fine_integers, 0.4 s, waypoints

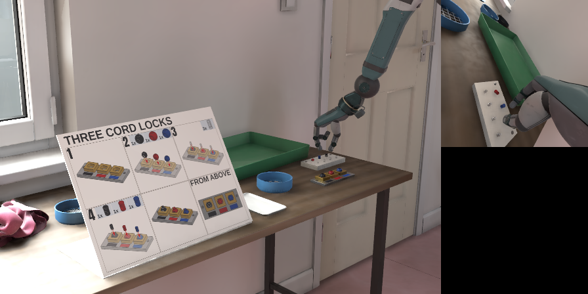R 562 -128 53, 1 -11 -99, 99 -12 2, 8, tips 15 30 125, 16 63 126, 6 44 74. Base. Camera 551 1752 563, 18 -95 -27, -98 -18 0
56162,-12824,5306,22855,20177,-1072,830,1471,3019,12451,1585,6347,12586,624,4350,7419,0,0,0

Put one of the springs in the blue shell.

57066,-7810,5933,16542,22760,-3177,839,1488,2996,12454,1534,6313,12546,620,4314,7432,2,0,-5
